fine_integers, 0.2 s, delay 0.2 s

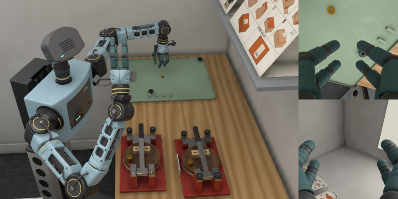R 349 -66 680, -25 61 75, 29 -70 66, 99, tips 19 -58 131, 19 58 131, -19 58 131, -19 -58 131. L 252 655 146, -6 -9 -99, 77 -64 1, 25, tips 18 20 131, 19 -21 131, -19 -20 131, -19 21 131. Base. Camera 806 -1008 1282, -27 73 -63, 94 35 0
34922,-6628,67958,1975,-9705,-25921,9947,1858,-5781,13086,1857,5786,13126,-1857,5788,13096,-1857,-5805,13108,25156,65530,14582,27917,13056,-1414,2471,1841,2027,13105,1857,-2063,13079,-1857,-2049,13113,-1857,2079,13084,0,0,0

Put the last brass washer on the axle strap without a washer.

34946,-6591,67977,1998,-9676,-25930,9952,1858,-5819,13089,1857,5781,13131,-1857,5732,13122,-1857,-5803,13112,23661,70540,7997,27230,14688,-1502,2486,1840,2120,13136,1857,-2065,13131,-1857,-1997,13133,-1857,2104,13090,7,-4,-2
